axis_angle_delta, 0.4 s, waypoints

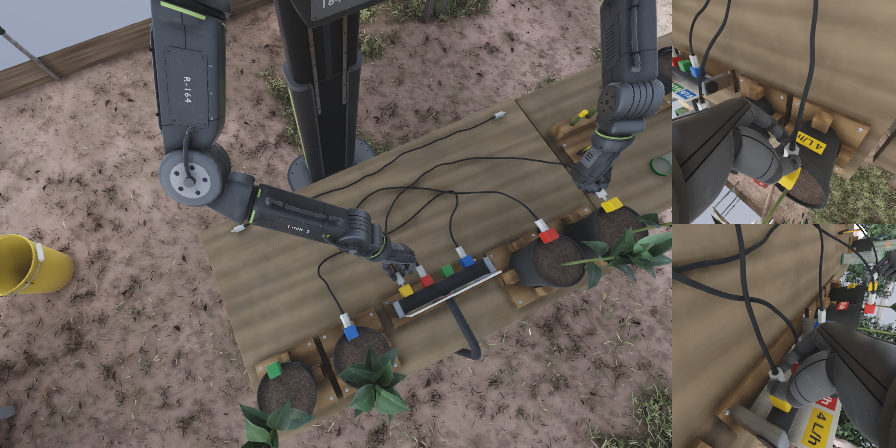R 520 -85 73, 65 -13 -75, 0 99 -17, 3, tips 14 29 104, 14 49 105, 6 38 52, -8 36 47, -18 35 42. L 539 392 153, 71 43 -57, 1 79 61, 2, tips 15 -29 103, 16 -51 105, 6 -38 53, -9 -36 47, -18 -35 43. Base. Camera 548 -241 809, -26 10 -96, 42 91 -2

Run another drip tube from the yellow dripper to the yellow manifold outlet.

right position: 0.3 -0.1 0.1; rotation: -0.09 -0.92 -0.39 0.2; gripper: 0.0; thumb: -0.1 1.8 -0.7; index: 0.3 -1.7 -0.8; middle: 0.0 0.0 0.0; ring: 0.0 -0.1 0.1; little: 0.0 0.0 0.0
left position: -0.6 0.0 0.0; gripper: 0.0; thumb: 0.1 -1.7 -0.7; index: 0.0 1.7 -0.7; middle: 0.0 0.0 0.0; ring: 0.0 0.0 0.0; little: 0.0 0.0 0.0
base: 0.0 0.0 0.0
